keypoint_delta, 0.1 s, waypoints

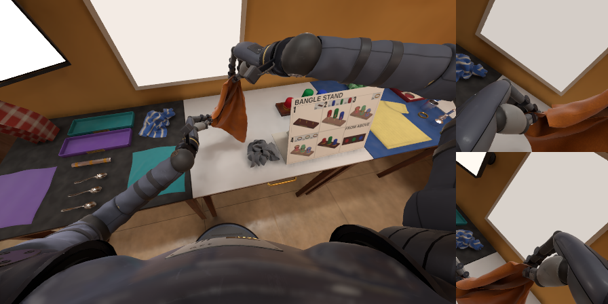R 18 278 454, -29 88 37, -55 -47 70, 0, tips 16 39 126, 22 52 126, 6 53 127, -12 47 122, -27 49 109. L -70 443 433, 70 27 66, 68 3 -74, 0, tips 13 -47 123, 22 -51 126, 3 -48 126, -12 -47 122, -28 -49 109. Base. Head -3 58. Camera 1429, 0 85 53, 100 0 0

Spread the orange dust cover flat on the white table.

R502499501501501497501501497t505545473i495473487m498484491r500501500 L476464501507522478511522481t508464476i497525487m503513492l500499500 B500500500 E502500
